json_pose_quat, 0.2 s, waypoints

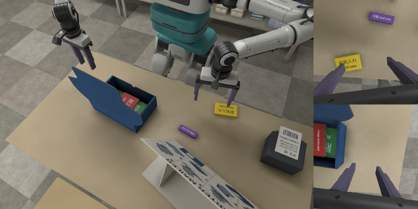R 501 -221 138, 1 0 -100, 2 -100 0, 60. L 350 344 84, 0 0 -100, 32 -95 1, 124. Base. Camera 874 469 823, -43 -35 -83, -56 83 -6
{"right": {"position": [0.501, -0.221, 0.138], "rotation": [0.002, -1.000, -0.010, -0.004], "gripper": 0.060}, "left": {"position": [0.350, 0.344, 0.084], "rotation": [0.003, 0.986, 0.164, 0.002], "gripper": 0.124}, "base": [0.000, 0.000, 0.000]}

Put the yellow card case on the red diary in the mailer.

{"left": {"position": [0.326, 0.382, 0.071], "rotation": [-0.001, 0.983, 0.182, -0.003]}}
